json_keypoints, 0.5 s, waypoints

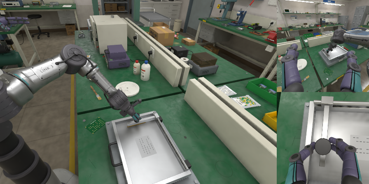R 374 -406 124, 42 -31 -85, -59 -81 0, 22, tips 0 -17 96, 8 16 97, -8 17 97. L 286 99 494, 30 -95 -7, -95 -29 -9, 83, tips 0 50 96, 8 -49 97, -8 -49 97. Camera -71 -609 657, 72 32 -62, 44 -90 4
{"right": {"points": [322.8, -369.1, 225.9, 386.1, -389.3, 123.8, 361.4, -423.1, 123.8], "thumb": [0.0, -16.7, 96.2], "index": [7.6, 15.8, 96.8], "middle": [-7.6, 17.1, 97.1]}, "left": {"points": [250.0, 213.1, 502.4, 236.5, 83.8, 489.5, 334.8, 113.8, 498.6], "thumb": [0.0, 50.0, 96.0], "index": [7.6, -49.4, 96.7], "middle": [-7.6, -49.4, 96.7]}}

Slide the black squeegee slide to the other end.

{"right": {"points": [316.6, -374.7, 225.9, 373.9, -403.4, 123.7, 359.9, -421.9, 123.7], "thumb": [0.0, 4.2, 86.5], "index": [7.6, -0.1, 91.3], "middle": [-7.6, 0.4, 90.8]}, "left": {"points": [250.0, 213.1, 502.4, 236.6, 83.8, 489.4, 334.9, 113.8, 498.6]}}
